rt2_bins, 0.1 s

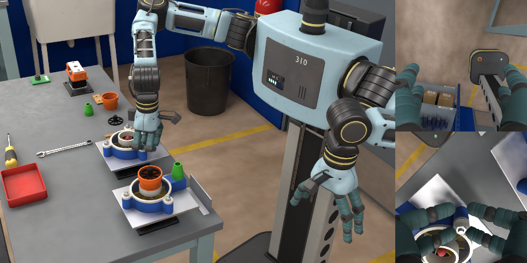R 448 -194 942, 0 0 -100, 78 63 0, 12, tips 19 -14 109, 19 14 109, -19 14 109, -19 -14 109. L 372 333 1046, 0 0 -100, 0 -100 0, 112, tips 19 66 131, 19 -66 131, -19 -66 131, -19 66 131. Base. Camera 1029 686 1682, -55 -64 -54, -77 64 3

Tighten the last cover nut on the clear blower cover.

0 127 125 128 128 128 170 227 128 128 128 128 128 128 128 128 128 128 128 128 128 128 128 128 128 128 0 128 128 128 128 128 128 128 128 128 128 128 128 128 128 128
